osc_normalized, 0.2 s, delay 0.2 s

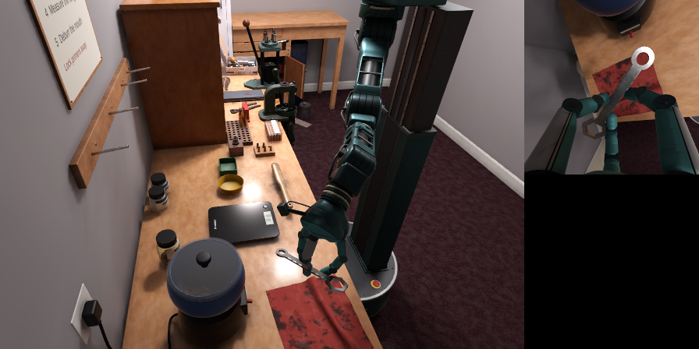R 452 617 199, 25 23 -94, -70 -62 -34, 31, tips 0 -13 153, 26 15 153, -26 15 152. Camera 635 1041 796, -14 -78 -61, -99 17 0

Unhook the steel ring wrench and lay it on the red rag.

[0.000, -0.001, -0.106, 0.000, 0.000, 0.000, 0.77, 0.000, 0.000, 0.000, 0.000, 0.000, 0.000, 0.000, 0.000, 0.000]
